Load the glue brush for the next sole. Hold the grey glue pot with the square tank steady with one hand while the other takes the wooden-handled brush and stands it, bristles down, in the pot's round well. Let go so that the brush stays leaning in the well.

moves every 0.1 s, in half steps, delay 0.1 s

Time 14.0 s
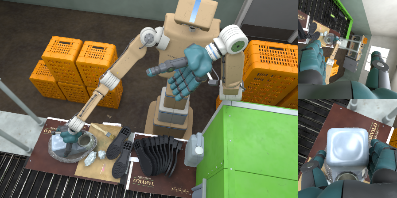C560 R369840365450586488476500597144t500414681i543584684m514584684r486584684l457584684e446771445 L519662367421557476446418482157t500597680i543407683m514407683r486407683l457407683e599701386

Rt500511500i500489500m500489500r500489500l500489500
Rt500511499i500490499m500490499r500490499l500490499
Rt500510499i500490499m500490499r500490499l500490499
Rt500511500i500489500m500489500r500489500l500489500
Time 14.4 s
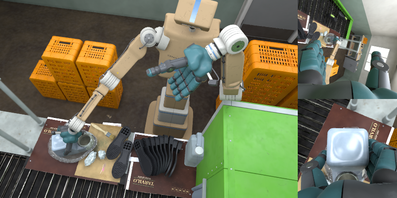C560 R369840365450586488476500597121t500425681i543571684m514571684r486571684l457571684e446771445 L519662367421557476446418482157t500597680i543407683m514407683r486407683l457407683e599701386

Rt500512500i500488500m500488500r500488500l500502500
Rt500499500i500487500m500499500r500501500
Rt500504500i500498500m500498500r500498500l500498500
Rt500513502i500495501m500495501r500495501l500495501
Rt500523501i500491501m500491501r500491501l500491501
R506492504t500526501i500489501m500490501r500490501l500490501
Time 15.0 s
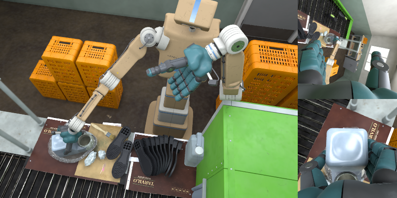C560 R369840365450586488476500597114t500428680i543568683m514568683r486568683l457568683e446771445 L519662367421557476446418482157t500597680i543407683m514407683r486407683l457407683e599701386

Rm500489501r500489501l500489501
hold
hold
R506476504 L482506498503496501500
R506454504 L457518492505490502500
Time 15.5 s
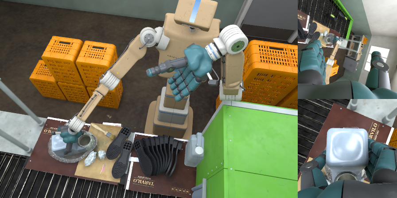C560 R370840365450586488476499597113t500429680i543567684m514567684r486567684l457568684e446771445 L519662367421557476446418481157t500597680i543407683m514407683r486407683l457407683e599701386

R504428501498498501500 L433534484508484504500
R509410501500494500500 L424544478508480504500
R523398492500488500500 L426558471506476506500
R535398485499482498500 L437564465506476511500
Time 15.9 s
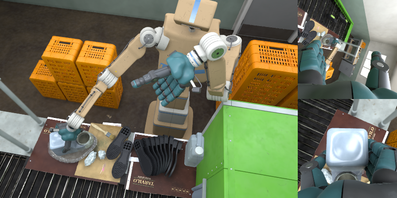C560 R371826364450585486473499596113t500429680i543567684m514567684r486567684l457568684e442771449 L503671362423557470451418470157t500597680i543407683m514407683r486407683l457407683e588707389

R550412478499474498500 L454572453507474514500
R558424473500468500500 L467578444505476515500
R563436469500464500500 L483584440503478516500
R561442470499464498500 L493584439502482516500
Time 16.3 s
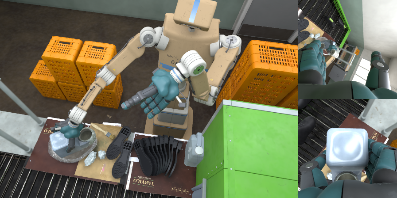C560 R382810359454585476454499589113t500429680i543567684m514567684r486567684l457567684e439769453 L492687351424551460465416459157t500597680i543407683m514407683r486407683l457407683e578724393

R562446472499464498500 L503584442501488515500
R562446472499464498500 L510588444498492511500
R563446469499464498500 L514592449495498510500
R563444467499464498500 L513596453494504508500
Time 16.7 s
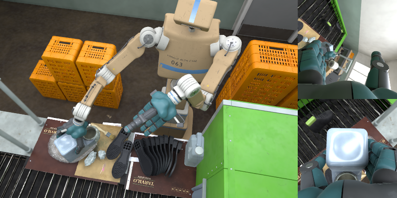C560 R393802353461585466434500575113t500429680i543567684m514567684r486567684l457567684e438769454 L492704339423545454476413456157t500597680i543407683m514407683r486407683l457407683e577744397

R563446467501464497500 L511598458492510507500
R561450468501464497500 L506600464489514506500
R558454467499464498500 L499602473489518504500
R556458467499464498500 L493602481487522507500
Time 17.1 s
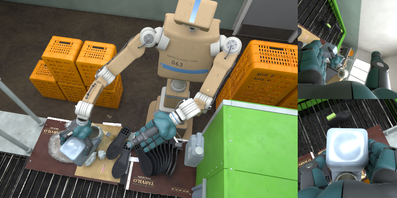C560 R407791344473586456415499552113t500429680i543567684m514567684r486567684l457567684e439766450 L493728328417537458477409464157t500597680i543407683m514407683r486407683l457407683e582761402

R554458466499464498500 L485604488484526510500
R551462465499466498500 L482604491483528512500
R551464463499466498500 L479602495481526517500
R551464463500464500500 L478600493479522520500
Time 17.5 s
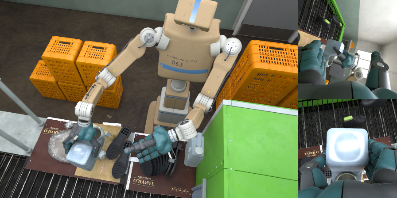C560 R418784336485586450404500528113t500429680i543567684m514567684r486567684l457567684e441763444 L488751325408527471479404480157t500597680i543407683m514407683r486407683l457407683e587772407

R551464463500464500500 L479598488481514524500
R551464463499466498500 L481592483481506524500
R551464463499466498500 L490586482486498520500
R551464465500464500500 L498570482488492515500
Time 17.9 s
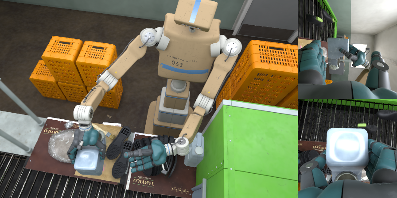C560 R429778326500586448400500501113t500429680i543567684m514567684r486567684l457567684e444759436 L483772321403507477494400495157t500597680i543407683m514407683r486407683l457407683e589777410

R556464467500466500500 L504550486492492507500
R562466472500468500500 L504532494497492503500
R567472485500476500500 L504512501
R563478497500484500500 L505500507500498500500
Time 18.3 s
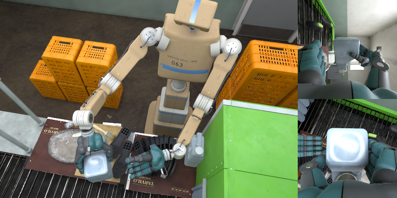C560 R441773318512586450403500476113t500429680i543567684m514567684r486567684l457567684e450752427 L482784317404500471500400500157t500597680i543407683m514407683r486407683l457407683e588776409

R549486506500492500500
R535488509
R520492510502500499500
hold
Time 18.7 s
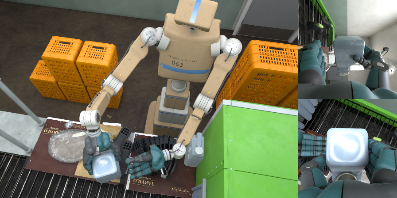C560 R450771319515585450404499471113t500429680i543567684m514567684r486567684l457567684e453754425 L482784317404500471500400500157t500597680i543407683m514407683r486407683l457407683e588776409

hold
hold
hold
hold
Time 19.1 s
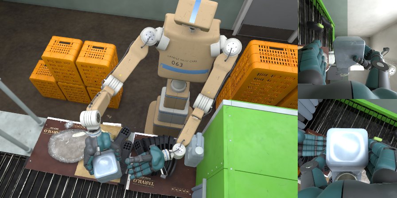C560 R450772319515586451404500471113t500429680i543567684m514567684r486567684l457567684e453754425 L482784317404500471500400500157t500597680i543407683m514407683r486407683l457407683e588776409

R521496512
R540502516
R555502519
R562498520
